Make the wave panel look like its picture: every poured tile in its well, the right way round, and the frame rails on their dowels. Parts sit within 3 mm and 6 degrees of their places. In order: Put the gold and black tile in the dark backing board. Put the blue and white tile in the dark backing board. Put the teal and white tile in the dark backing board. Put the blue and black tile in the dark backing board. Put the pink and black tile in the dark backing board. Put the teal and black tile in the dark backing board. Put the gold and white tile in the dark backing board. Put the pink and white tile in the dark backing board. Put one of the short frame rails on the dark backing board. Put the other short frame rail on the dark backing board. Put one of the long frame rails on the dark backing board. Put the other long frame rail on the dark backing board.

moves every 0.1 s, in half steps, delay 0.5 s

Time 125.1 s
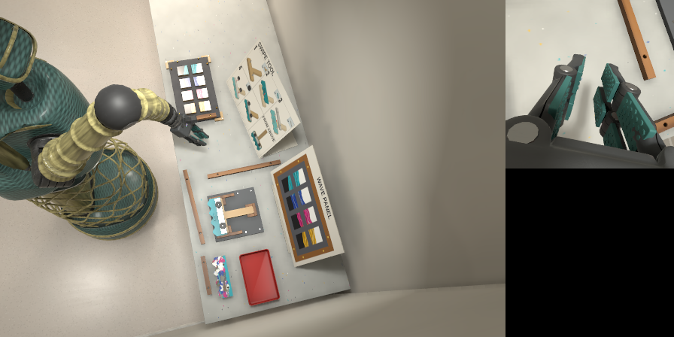C570 R472876406560577480469500405023e429724362

R508500393498536501500e494500443
R507500391500534500500e495502440
R509498390499532498500e491502438
R511500389497530499500e490504436
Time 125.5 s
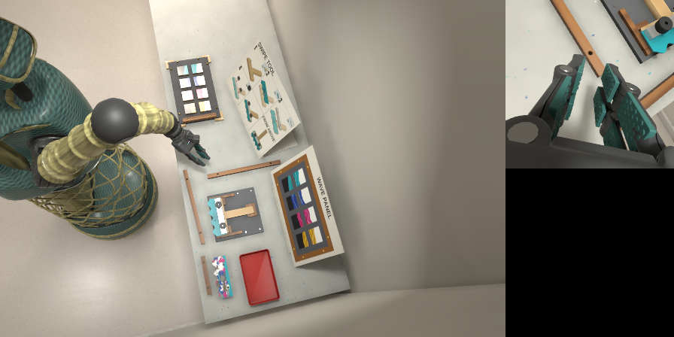C570 R474876383552577464443501418023e429724351

R510500392498528501500e486506438
R510498392498526501500e484504438
R510498392500524500500e482504439
R512500391500520500500e480506440
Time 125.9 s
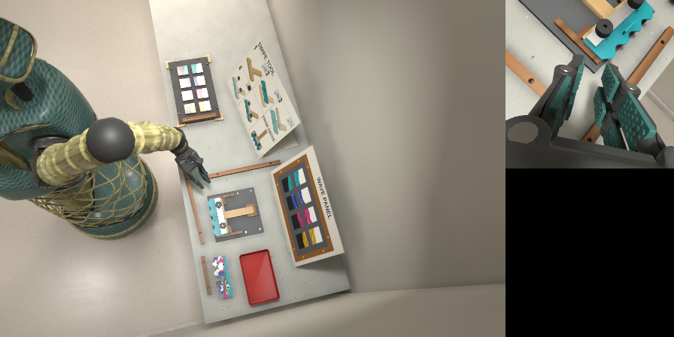C570 R476876360541578452424501435023e427724337

R513500392497516499500e479506441
R511500393497514499500e477508442
R511498393500512500500e473506444
R510498392500512500500e474508445
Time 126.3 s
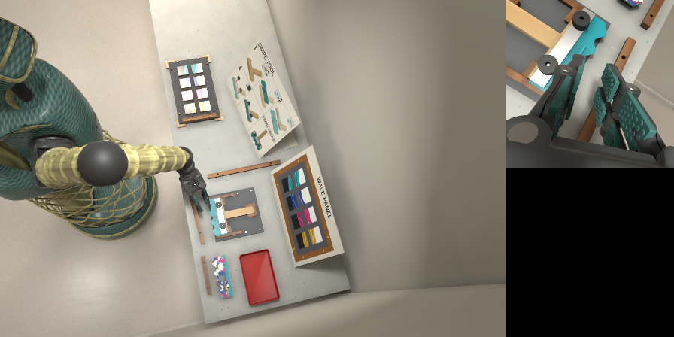C570 R478876335530578445412500452023e423725322

R510498392499512498500e476510449
R510504396497512499500e482514455
R512506400498510501500e487516459
R509516410500510500500e496520463
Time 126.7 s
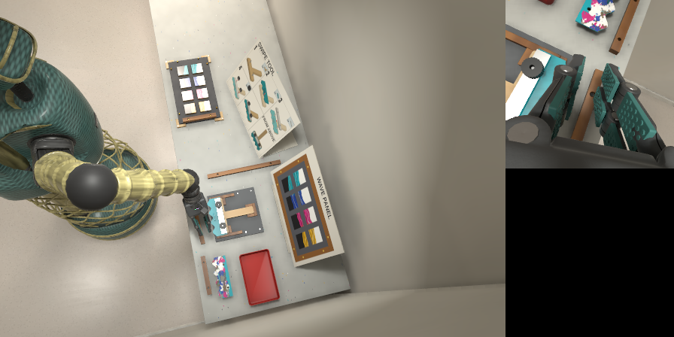C570 R480876312523578442407500463023e417727309

R508524423499508498500e507524468
R505530450e514526477
R502526476498502501500e518520487
R500514493e511512496
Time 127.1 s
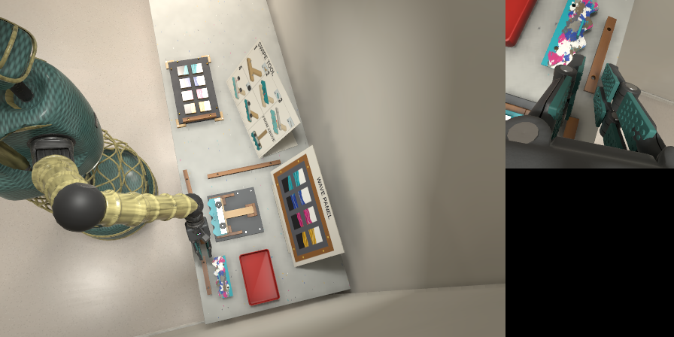C570 R482877286517578440404500472023e412730298

R500502500
hold
R499498503
hold
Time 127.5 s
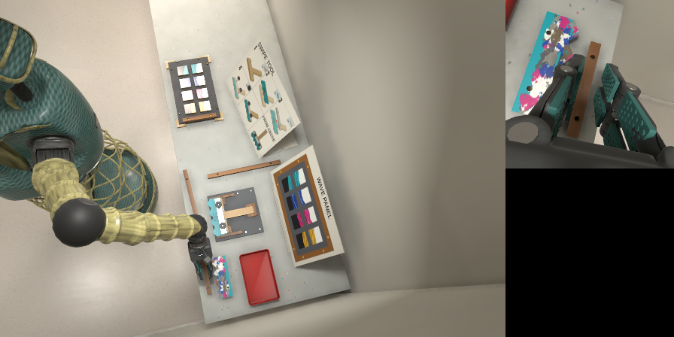C570 R483882274515578440403500476023e414735292

hold
hold
R500498504
R499498503
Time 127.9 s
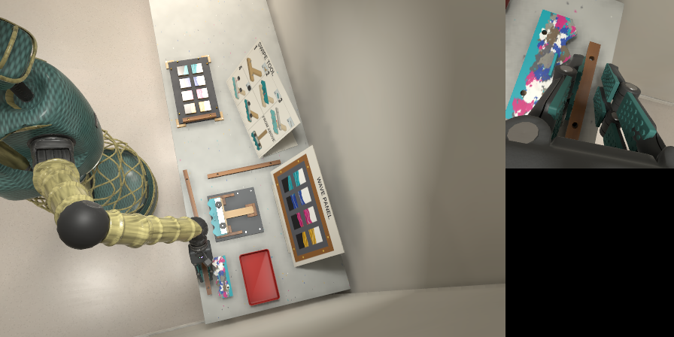C570 R483883273515578439403500476023e415735292

hold
hold
hold
R501514490
